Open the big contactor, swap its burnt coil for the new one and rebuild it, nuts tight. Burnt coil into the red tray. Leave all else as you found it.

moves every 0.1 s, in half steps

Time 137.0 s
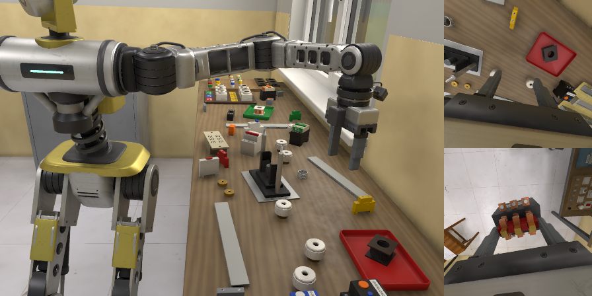C523 R359554341500600500597500523080e322520399 L569579430500600500530500405067e530531490

hold
hold
hold
B496500503
B487500510
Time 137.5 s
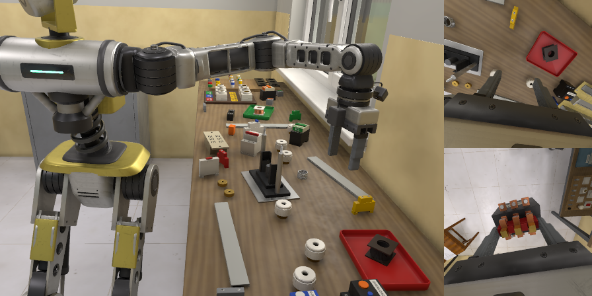C523 R359555341500600500597500523080e322520399 L569579430500600500531500405067e530531491

B473499520
R504492505 L502500508 B459499530
B448499538
B441498543
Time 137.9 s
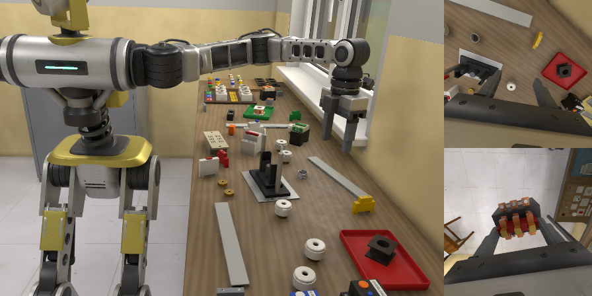C523 R371555353500600500595500531080e330520408 L573579459500600500538500408067e529530516

B437497546
L499498503 B438497546
B442498544
B449498538
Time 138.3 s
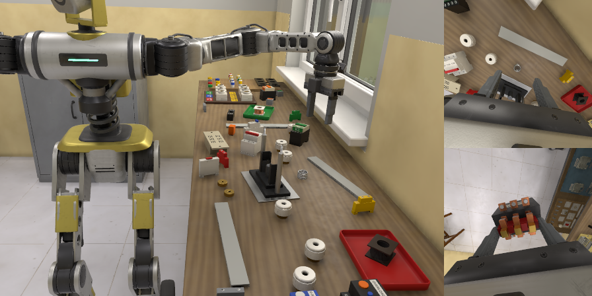C523 R388554375500600500590500544080e339520424 L574579508500600500550500414067e522531558

B459498531
L499500496 B472499521
B487500511
R499500496 B497500508
